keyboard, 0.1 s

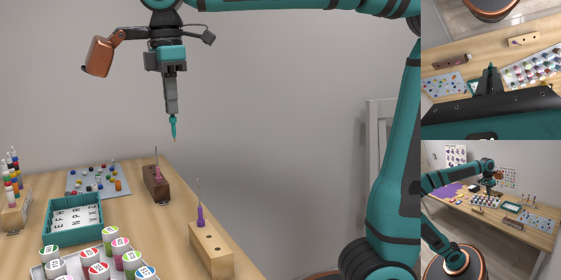R -85 118 731, 0 100 -1, 33 -1 -94, 7. Base. Camera 379, -1 25 97, 100 6 0

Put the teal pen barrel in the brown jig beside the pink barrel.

> a9 r2 w22 x7
